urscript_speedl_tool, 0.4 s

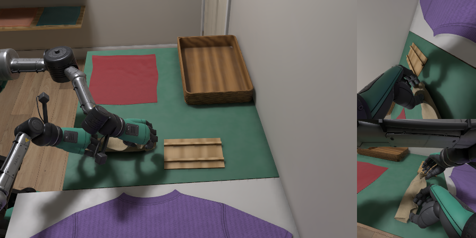R -297 882 854, 0 87 50, 100 1 -1, 29, tips 15 25 124, 21 69 126, 4 69 125, -13 69 121, -27 71 109. L -123 886 848, -1 87 49, -100 -2 2, 29, tips 15 -25 124, 21 -68 125, 4 -69 125, -12 -70 121, -27 -71 110. Base. Camera 937, 0 68 74, 100 0 0

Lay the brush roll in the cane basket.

speedl(in_tool([-0.117, -0.042, -0.147, 0.01, -0.49, -0.04]), a=5) # right
rq_move(140) # right
set_thumb([0.000, -0.015, 0.000]) # right
set_index([0.000, 0.013, 0.000]) # right
set_middle([0.000, 0.015, 0.000]) # right
set_ring([0.000, 0.015, 0.000]) # right
set_little([0.000, 0.015, 0.000]) # right
speedl(in_tool([-0.031, 0.031, -0.020, 0.18, 0.16, 0.62]), a=5) # left
rq_move(56) # left
set_thumb([0.000, 0.057, 0.000]) # left
set_index([0.000, -0.058, 0.000]) # left
set_middle([0.000, -0.056, 0.000]) # left
set_ring([0.000, -0.052, 0.000]) # left
set_little([0.000, -0.054, -0.007]) # left
set_base([0.000, 0.000, 0.000])
